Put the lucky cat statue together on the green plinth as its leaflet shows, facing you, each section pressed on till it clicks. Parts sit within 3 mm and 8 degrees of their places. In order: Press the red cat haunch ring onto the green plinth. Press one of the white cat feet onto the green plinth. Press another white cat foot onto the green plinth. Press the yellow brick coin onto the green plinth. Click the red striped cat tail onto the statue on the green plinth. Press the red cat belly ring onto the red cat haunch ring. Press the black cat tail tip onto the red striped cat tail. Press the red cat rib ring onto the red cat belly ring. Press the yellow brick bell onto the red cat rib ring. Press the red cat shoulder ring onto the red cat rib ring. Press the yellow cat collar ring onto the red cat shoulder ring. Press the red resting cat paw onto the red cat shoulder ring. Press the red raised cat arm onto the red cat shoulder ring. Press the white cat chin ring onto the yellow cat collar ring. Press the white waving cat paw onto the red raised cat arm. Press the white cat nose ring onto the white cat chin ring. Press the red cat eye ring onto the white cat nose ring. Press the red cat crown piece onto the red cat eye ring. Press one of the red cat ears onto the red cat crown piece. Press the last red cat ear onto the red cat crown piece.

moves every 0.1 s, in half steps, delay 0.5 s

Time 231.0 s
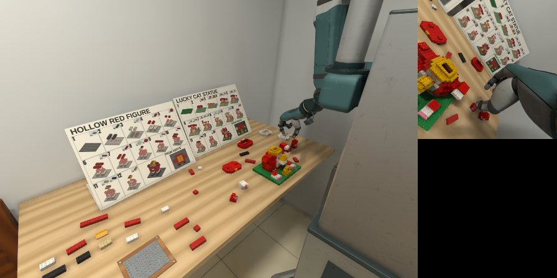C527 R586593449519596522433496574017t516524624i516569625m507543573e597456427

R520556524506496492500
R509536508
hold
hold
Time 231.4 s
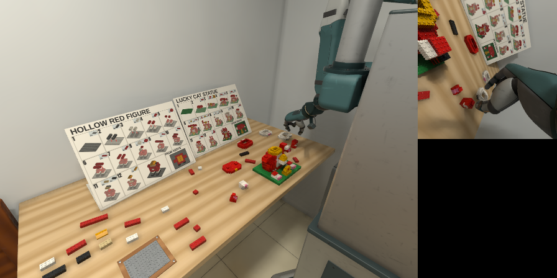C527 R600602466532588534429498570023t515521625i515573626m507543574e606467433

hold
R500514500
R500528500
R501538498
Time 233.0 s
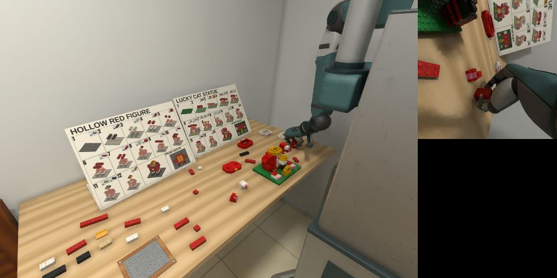C527 R604621471536585538428500569017t515525624i515568625m506543573e608486436

Rt500503499i500497499m500500497
Rt500505499i500495499
Rm500500497
Rm500500497
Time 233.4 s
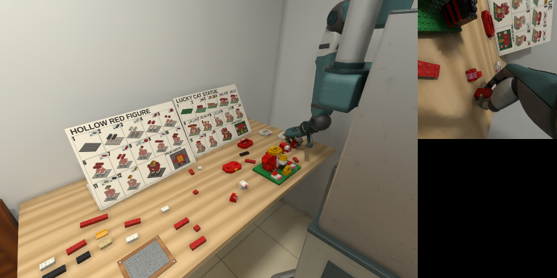C527 R604621471536585538428500569011t515528624i515565626m506543574e608486436

hold
hold
R501498503489514511500
R502496505480528522500
R504496506477540529500
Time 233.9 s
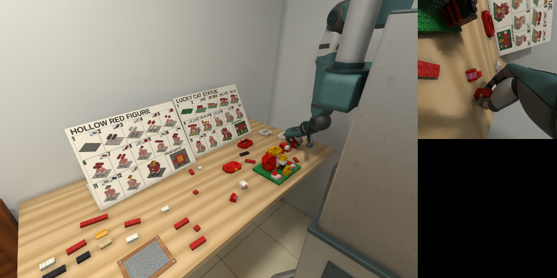C527 R604621471536585538428500569010t515529624i515564626m507544570e608486436

R506498507478544532500
R506498507480546533500
R507498505483548534500
R507498505486550533500
R507500503490550533500
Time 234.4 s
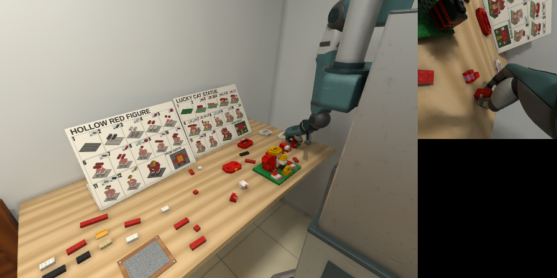C527 R604621471531591526437500577010t515529624i515564626m507544569e609482436

R506500500494548534500
R507502499497548533500
R507502499498544530500
R507502499500536526500
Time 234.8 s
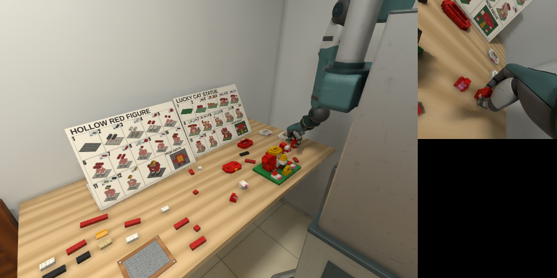C527 R604621471513599505466499594010t515529624i515564626m507543569e612480437

R504500500502522516500
hold
R500500500500500500500
hold
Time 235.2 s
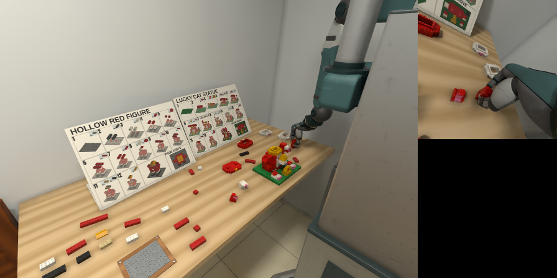C527 R604621472490600500500500600009t515530624i515563625m507543569e614481437

hold
R500486500t501506499i501494499m500500499
R500468500t501510497i502491497m500501498
R498448499t501511497i502489497m500500497
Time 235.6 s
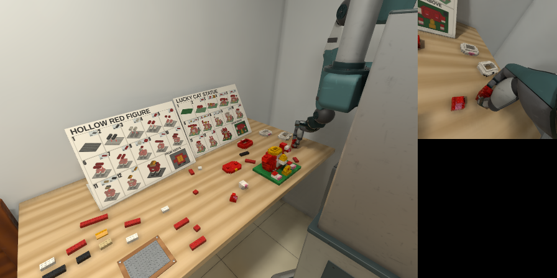C527 R605621472481598503513500599009t515530624i515563625m507543569e615482437

R496432494500498500500t501511497m500500497
R485412485501494498500m500500497
R472398473499490497500m500500497
R454402454499484497500m500501498
